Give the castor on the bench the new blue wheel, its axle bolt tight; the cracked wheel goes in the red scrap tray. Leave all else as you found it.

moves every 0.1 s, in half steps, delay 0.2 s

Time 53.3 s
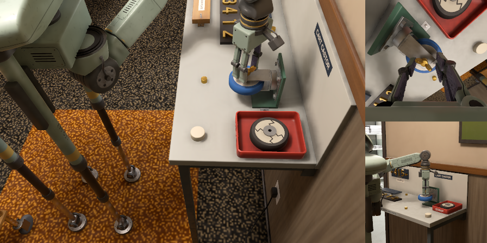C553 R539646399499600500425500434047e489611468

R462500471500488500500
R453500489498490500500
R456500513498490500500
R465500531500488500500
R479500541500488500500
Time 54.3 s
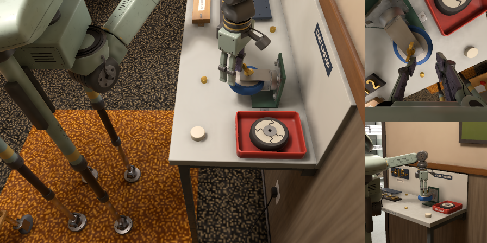C553 R530646402500600500441500419046e482609474

R541500470500490500500
R530500455500490500500
R507500452500490498500
R486500452500488498500
R468500463500488500500
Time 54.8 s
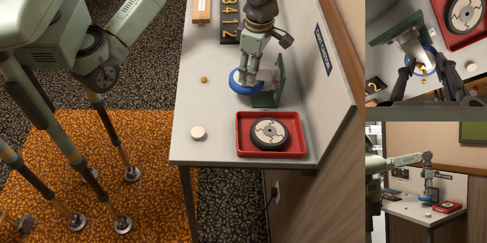C553 R541646396499600500450499413047e489607466

R455500480500490500500
R454500505500490500500
R460500522500488500500e480512532
R475500538500488500500e489532537
R491500549500488500500e487530535
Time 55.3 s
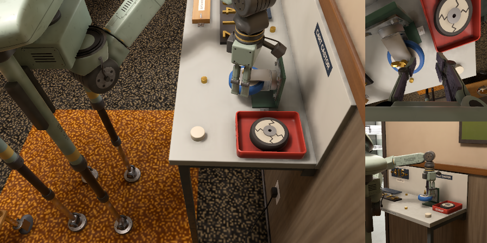C553 R531646391500600500459500409046e486606468

R515502546500488502500
R534502538500488502500
R547500519500488500500
R551500500500490500500
R547500479500490500500
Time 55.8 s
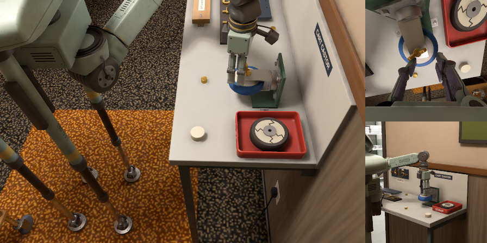C553 R535646402500600500471500404046e484610473

R538500464500490500500
R515500454502490498500
R494500450500488498500
R475500458500488498500
R460500473500490500500
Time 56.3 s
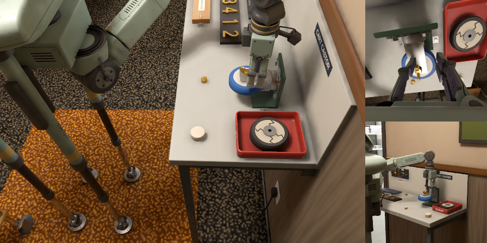C553 R543647394500600500480500402047e491608464

R454500493500490500500
R456500513500488500500
R468500533498488500500
R483500546498488500500
R506502550500488502500
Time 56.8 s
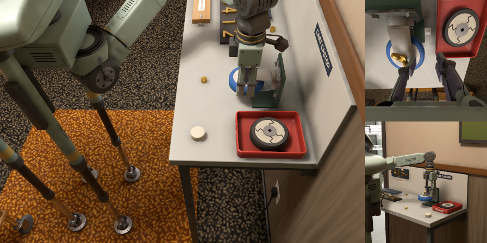C553 R532646392501600500491500400046e486605468

R527502544500488502500
R542500528500488500500
R551500512500490500500
R551500490502490500500
R542500473502490500500
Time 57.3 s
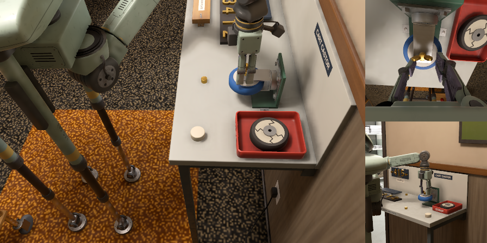C553 R538647401500600499502499400046e484606470

R502500491500492498500
R462502524
R461500530
R482500514
hold
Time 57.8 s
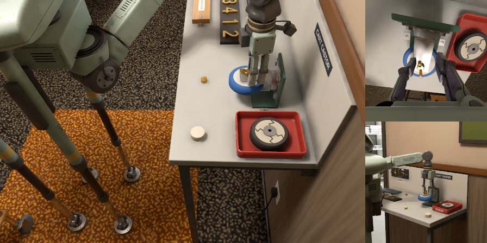C553 R539647402501600500508500400046e483606471

R500500498500500502460
R500500498500500502460
R500500500500500500460
R500500500500500500460
R500500500
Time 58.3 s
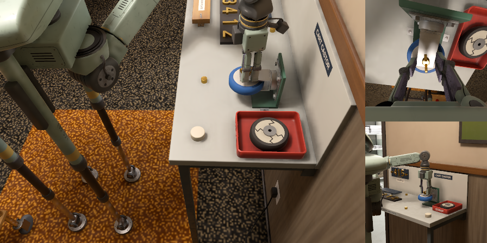C553 R538647403500600500508500400038e482606471

hold
hold
hold
hold
hold
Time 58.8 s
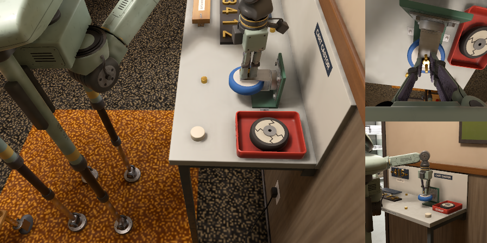C553 R538647403500600500508500400016e482606471

hold
hold
R502500498500538500500
R502500498500576500500
R500500498500590500500
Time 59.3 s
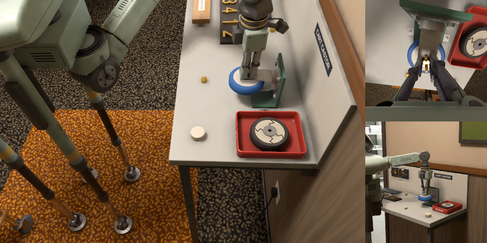C553 R538647403500600500505500400015e483607472

R500500498500590500500
R500500498500592500500
R500500498500584500500e506512501
R500500498498560500500
R500500500498532500500
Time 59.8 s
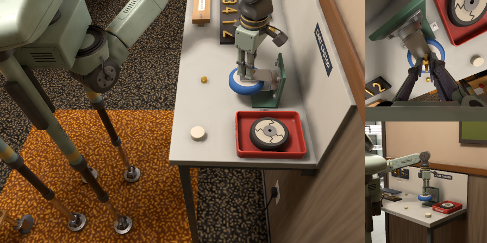C553 R538647403500600500430500428015e487614472

R500500500500520500500
R500500498500518500500
R500500498500518500500
R500500498500516500500
R500500500500512500500
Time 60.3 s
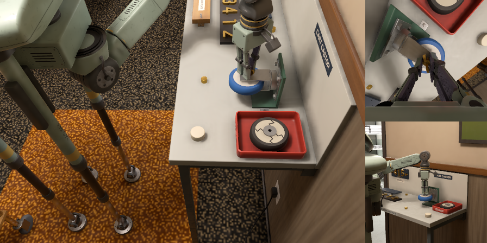C553 R538647403500600500414500450015e488616472

R500500500500508500500
R500500500500508500500
R500500500500508500500
R500500500500508500500
R500500500500508500500
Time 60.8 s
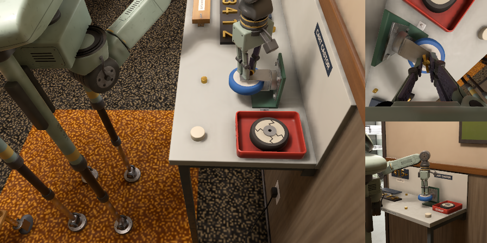C553 R538647403500600500410500457015e489616472

R500500500500512500500
R500500500500514500500
R500500500498514502500e498498500
R500500500498512502500
R500500500500498500500e502504500
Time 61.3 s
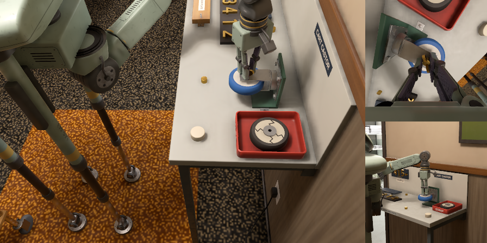C553 R538647403501600501407501463016e488616472

hold
hold
hold
hold
R500500500500502500518
hold
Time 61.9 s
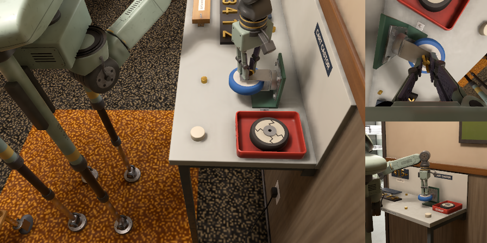C553 R538647403501600501407502462015e489616472

hold
hold
hold
hold
R500492500500500500540
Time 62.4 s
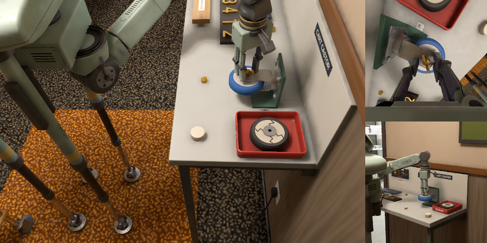C553 R538647403501600501407502463034e489616472

R500468500500500500540
R498444500500500500540
R492430502499500494540
R482430501499500486536
R466446503498500478500
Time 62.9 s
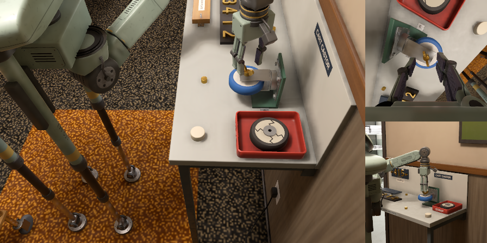C553 R537636403503600500407503463057e487611470

R456458505496500470500
R454468505498500468500
R458474504499500472500
R470482502498500480500
R482488501497500486500
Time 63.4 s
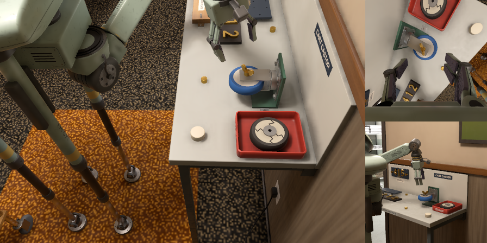C553 R526624404531595498412528463085e475607478

hold
R498500500
hold
hold
hold
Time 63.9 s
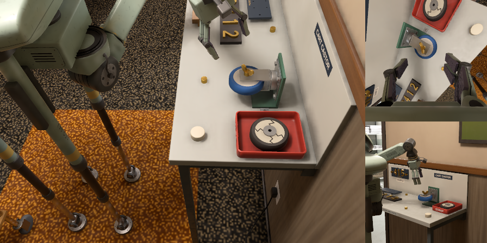C553 R524623404535594497413532462085e473607480

hold
hold
hold
hold
hold
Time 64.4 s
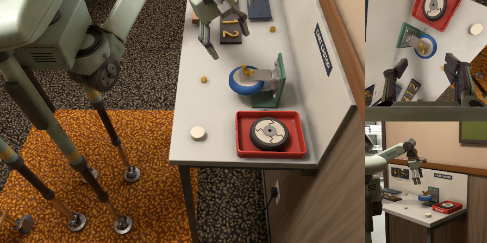C553 R524623404535594497413531462085e473607480

hold
hold
hold
hold
hold
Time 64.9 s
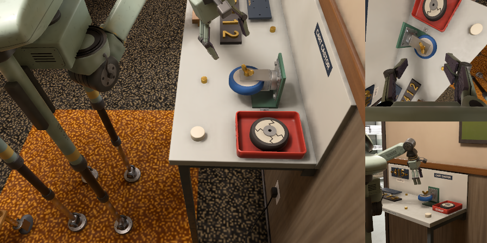C553 R524623404535594497413531462085e473607480

done
